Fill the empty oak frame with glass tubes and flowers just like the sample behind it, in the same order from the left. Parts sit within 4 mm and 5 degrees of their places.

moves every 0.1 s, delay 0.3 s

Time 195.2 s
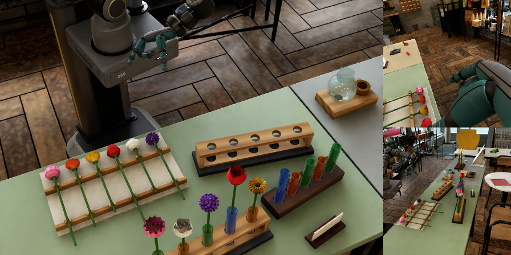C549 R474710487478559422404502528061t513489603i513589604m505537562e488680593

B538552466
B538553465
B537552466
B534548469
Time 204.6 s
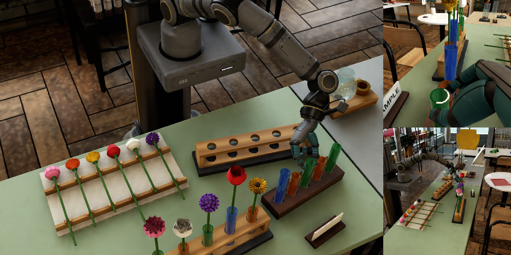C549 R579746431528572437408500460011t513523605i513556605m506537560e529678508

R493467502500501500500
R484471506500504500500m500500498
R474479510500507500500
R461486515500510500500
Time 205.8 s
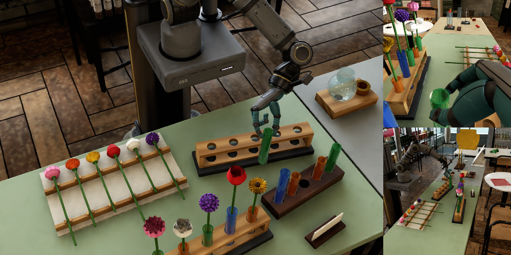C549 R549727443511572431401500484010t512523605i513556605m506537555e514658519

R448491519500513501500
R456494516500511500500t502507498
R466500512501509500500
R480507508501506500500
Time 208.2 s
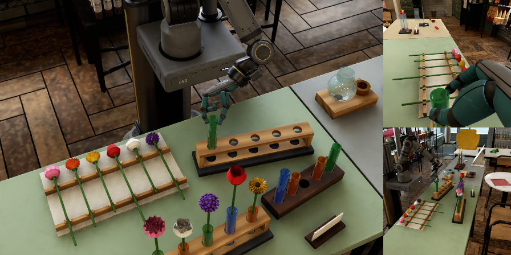C549 R517730455491573432401499512010t513523605i513556605m506537555e505650530

R500528500
R500530500
R499526500
R499518500t500506499i501495499
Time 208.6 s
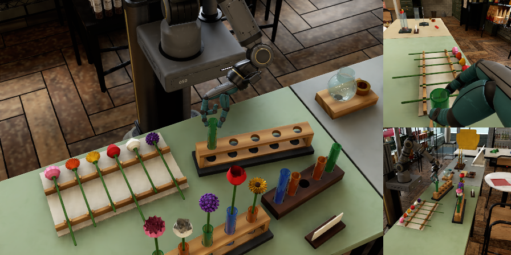C549 R517736455491572431401499512010t513523605i513556605m506537555e506651526

R499510500t500502500i500498500
Rt500499500i500501500
Rt500499500i500501500
Rt500498500i500502500
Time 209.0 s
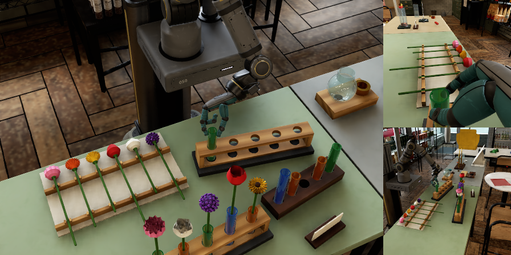C549 R517743455491572431401499512011t513523605i513556605m506537555e508654522

Rt500498500
hold
Rt500498500m500500502
R500498501t500498500i500501500m500500505
R500492506t500496500i500503500m500500505
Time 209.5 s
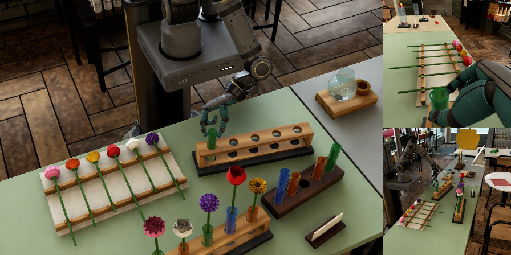C549 R517743455491572431401499512014t513521605i513558605m506537555e508654521

R502486512i500503500m500500504
R505481513500499500500m500500503
R510480509500497500500
R519481496500494500500
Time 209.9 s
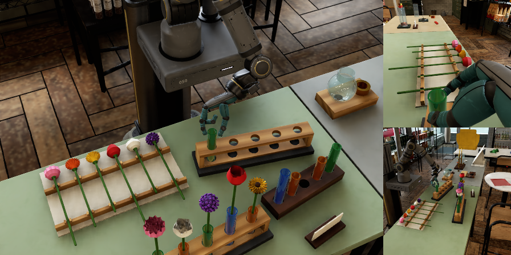C549 R517741457491572431401499512019t513517605i513561606m506536560e508653524

R527483483500490500500
R535484471500487500500
R540485465499484500500
R541489462499483499500
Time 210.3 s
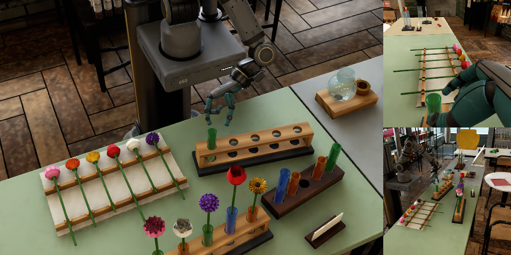C549 R522735458495572431400499507020t513516605i513562606m506536562e507651528

R540494461499483499500
R540500459500483499500
R540503458500483499500
R538504459499484499500
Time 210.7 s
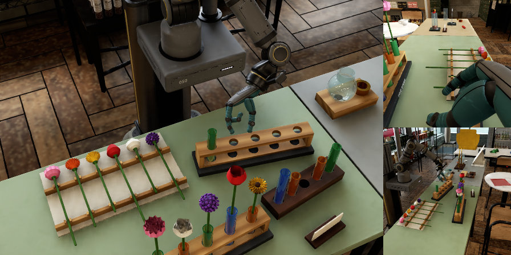C549 R536730446508572431401499488020t513516605i513562606m506536562e509653524

R533504463499485499500
R525503472499489500500
R516502481499492500500
R508501491
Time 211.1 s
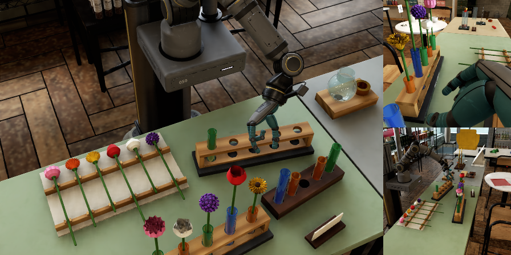C549 R551731431522572434405500469020t513516605i513562606m506536562e513659517

R503500496
hold
hold
R499500500
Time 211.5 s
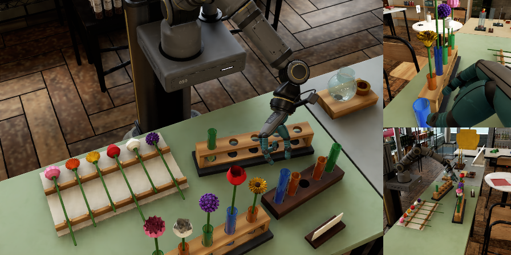C549 R557732425527571435408499460020t513516605i513562606m506536562e515663512

R499501499
R501505495
R504510490
R506515486
R506516485
R505514487
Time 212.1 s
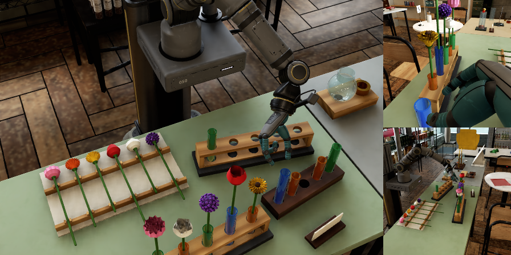C549 R557733424528571435408500460020t513516605i513562606m506536562e516665511

R503510490
R502505494
hold
R500500500
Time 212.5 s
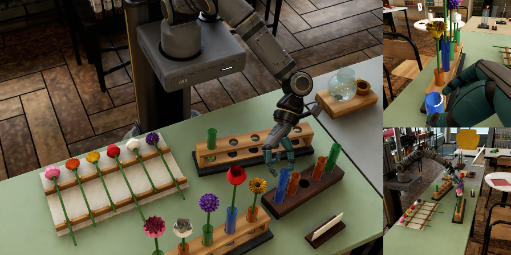C549 R559738420528571435408500460020t513516605i513562606m506536562e518669508

Rt500504500i500497500
R499500500t500507500i500494500
hold
Rt500506500i500494500
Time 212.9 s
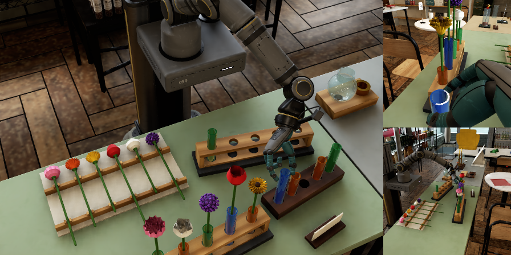C549 R560739418528571435408500460020t513516605i513562606m506536562e519671507

Rt500505500i500494500
Rt500503499i500496499
R500498500t500506498i501493498m500500498
R500489500i501494498m500500497
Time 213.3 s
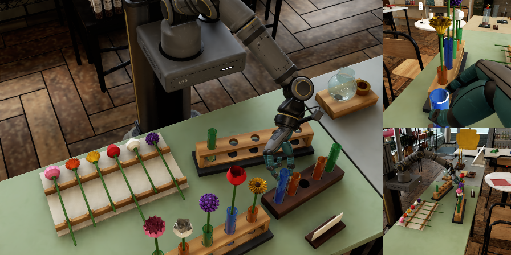C549 R560739418528571435408500460012t513522605i513557606m506536562e519671507

R500478500t500510498i501492498
R499468503m500500497
R498465508
R498470520
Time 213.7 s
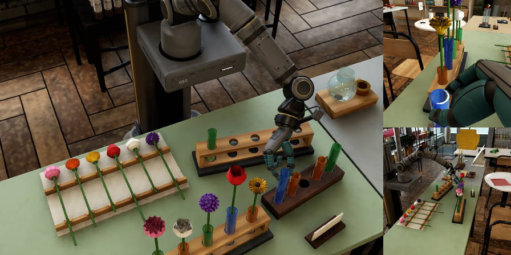C549 R560739418528571435408500460011t513522605i513555606m506537561e519671507

R499478531t502508498i501491498m500500497
R500484545501500500500
R501485554
R502484560
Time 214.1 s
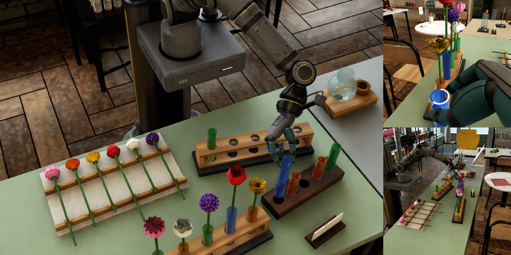C549 R560727421528571435408500460010t512523605i513555606m506537558e516665511

R504485562
R505485561
R505487558
R504491549
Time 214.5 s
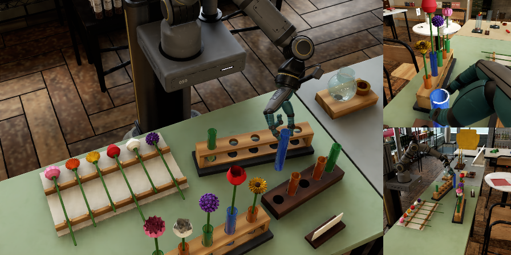C549 R560721442528571436408500460010t513523605i512555606m506537555e512653525

R504496538
R503505524
R501510512
R500510504
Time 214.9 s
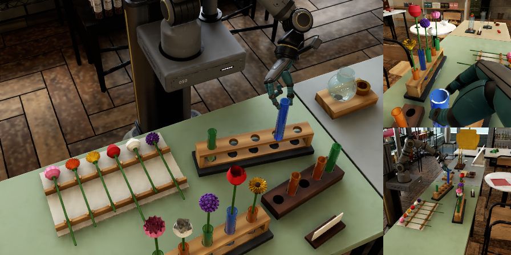C549 R562717460528571435408500460010t513523605i512555606m506537555e510649533

hold
hold
hold
hold
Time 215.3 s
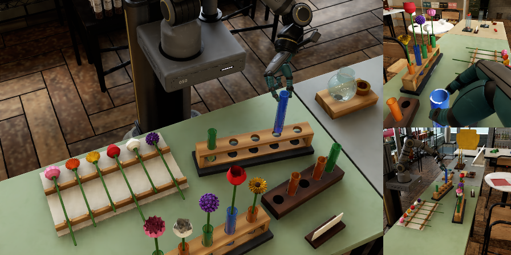C549 R563720466528571436408500460010t513523605i512555606m506537555e511649535

R500502499499500500500
R500504500498500501500t499508498m500501500
R500506500
R499507500499500501500
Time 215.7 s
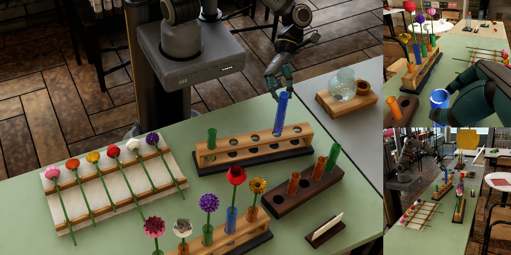C549 R563720466528571436408500460010t513523605i512555606m506537555e511649535

R499507499
R499507499
R499499499
hold
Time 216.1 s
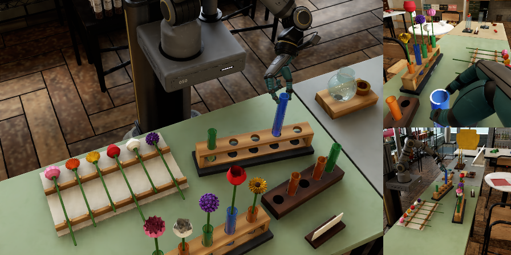C549 R563722466527570434408498460011t512523605i512555606m506537555e512650533

hold
R500500499
Rt501509498
hold
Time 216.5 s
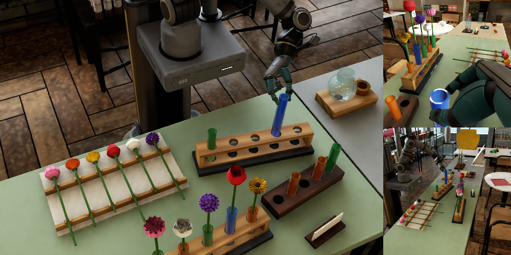C549 R563722466527570434408498460011t512523605i513555606m506537555e512650533

hold
R499498499
R499495499
R500495499500500499500
R500495499500500498500
R500498499500500498500
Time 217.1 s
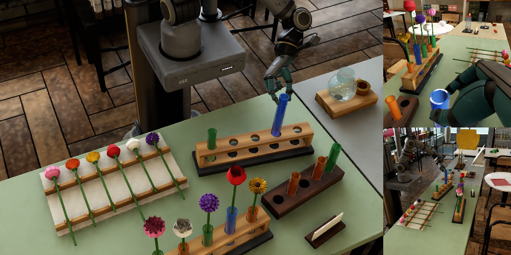C549 R563722466527570434408498460011t512523605i513555606m506537555e512650533

hold
hold
R499499500
hold
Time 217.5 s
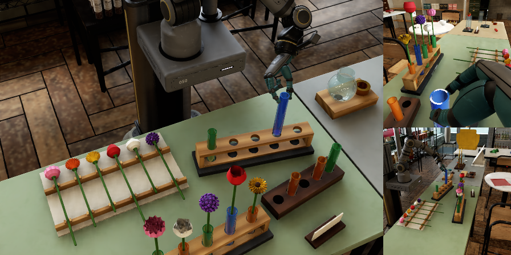C549 R563721466528570434408500460011t512523605i513555606m506537555e511649534

hold
R499501499t502508498
R499503499
R499505499
R500506500
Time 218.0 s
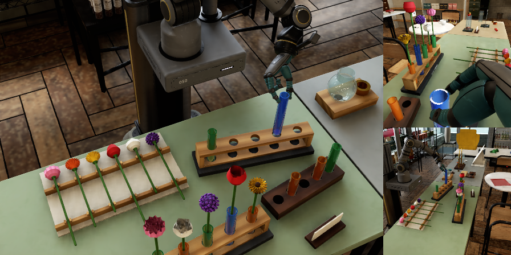C549 R563720466528570434408500460011t512523605i513555606m506537555e511649535

R500506500
R499506500
R499504499
hold
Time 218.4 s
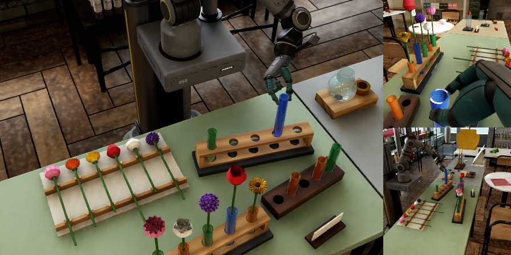C549 R563722466528570434408500460011t513523605i513555606m506537555e512650534

hold
hold
R499509500499500500500
R499519500499500501500
R500529500
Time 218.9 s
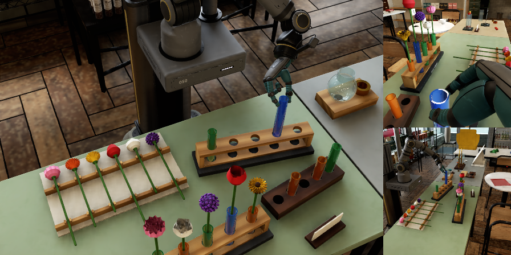C549 R563724466528570434408500460011t513523605i513555606m506537555e512650533

R500531500
R499526500
R499518499t501506499i501494499
R499509499t500502500i500498500
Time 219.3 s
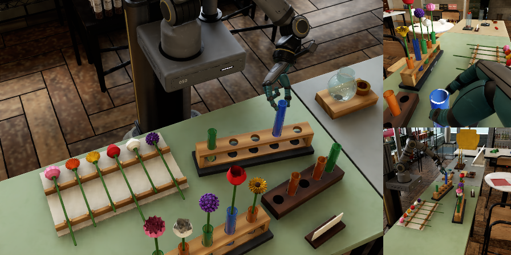C549 R563729466528569434408498460011t513523605i513555606m506537555e515652530

R500504499t500499500i500501500
Rt500499500
Rt500498500i500502500
Rt500498500i500502500
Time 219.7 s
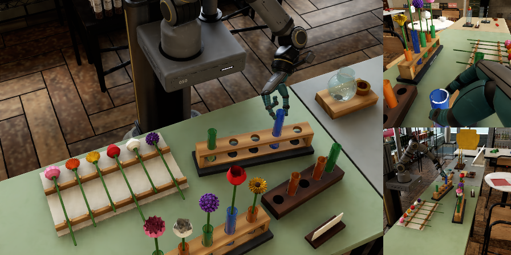C549 R563737466528569434408498460012t513522605i512556606m506537555e518655526

Rt500497500i500503500
Rt500498500m500500502
R499499500t500499500m500499504
Rm500500505
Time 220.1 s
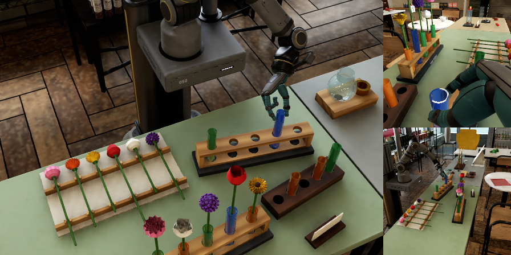C549 R563737466528569434408498460015t513520605i512558606m506537555e518655526

R499498501m499500504
R497493506t500498500i500502500
R495487511m500500502
R496482513i500502499
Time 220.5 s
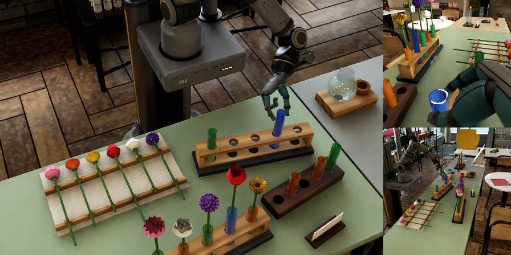C549 R563737466528569434408498460017t513519605i512560606m506537559e518655526

R500481509500499500500
R511483498500497500500
R522487487501494500500
R534494476501492500500
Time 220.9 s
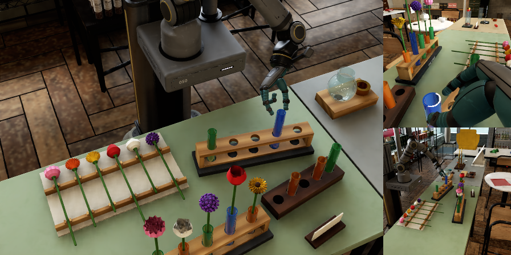C549 R562732470528569434408498460020t513517605i513562605m506537562e515652531

R542502469501490500500
R545511466501489500500
R545518466501489500500
R541521468501490499500
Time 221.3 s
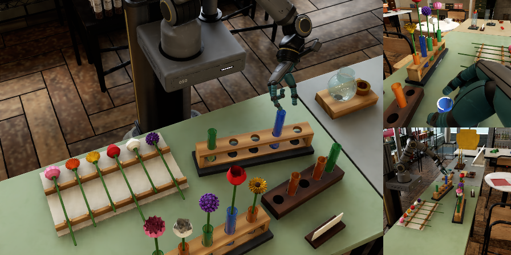C549 R569728467531570436411499455020t513517605i513562605m506537562e516653530

R536520472501491499500
R527515479501492499500
R519510486
R510505492500497500500
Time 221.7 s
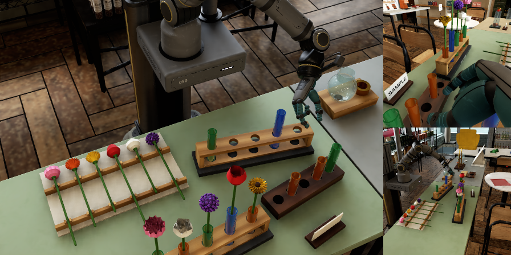C549 R587735454540571442418499443020t513517605i513562605m506537562e526664518

hold
hold
hold
R502505496
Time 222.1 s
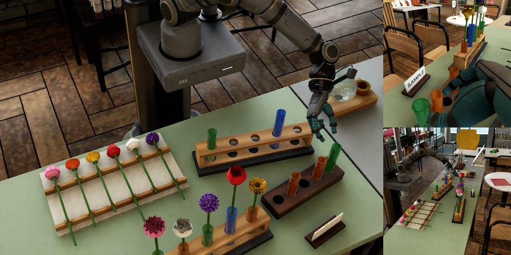C549 R593738449543572445421500438020t513517605i513562605m506537562e529668516

R506511492
R509516488
R510516487
R508513489
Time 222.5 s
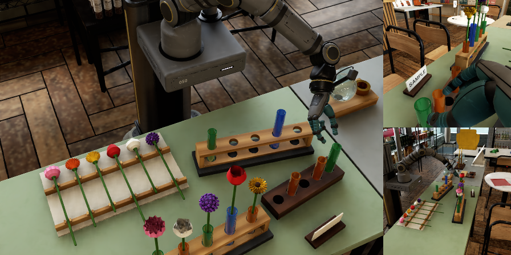C549 R594739448543572445422500438020t513517605i513562605m506537562e529669515

R506510492
R502505495
hold
R499500499
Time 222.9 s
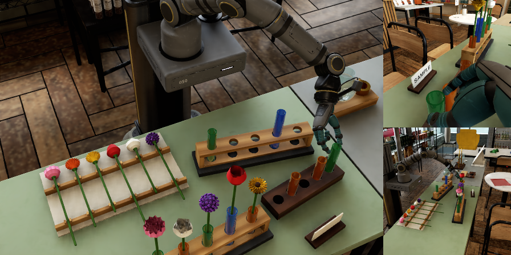C549 R598745444543572445422500438020t513517605i513562605m506537562e533675513

Rt500504499i500498500
Rt500507499i500496500
Rt500506500
Ri500496500
Rt500503500i500496500
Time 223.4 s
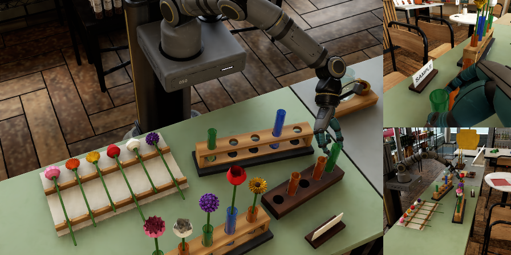C549 R598746443543572445422500438016t513520604i513561605m506537562e533677512

Rt500504500i500496500
Rt500502500i500499500
Rt500506499i501495499m500500498
R499498500m500500497
